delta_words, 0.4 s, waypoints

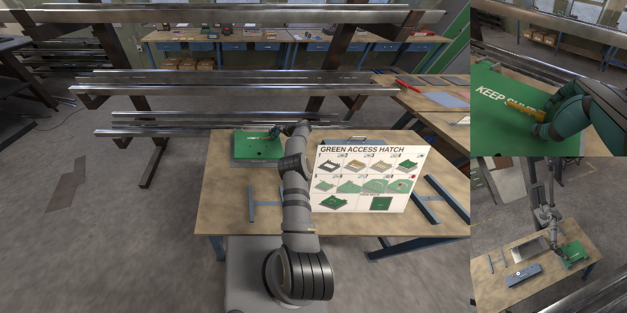R 204 610 686, -54 84 1, 2 0 100, 19, tips 13 17 105, 12 60 105, 5 37 62. Base. Head 0 49. Camera 678, 0 75 66, 100 0 0

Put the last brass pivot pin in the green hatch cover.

R left 4 up 8 near 1 ccw 1 tipright 31 close 2t500502500i500500500m500500500 B500500500 E499500
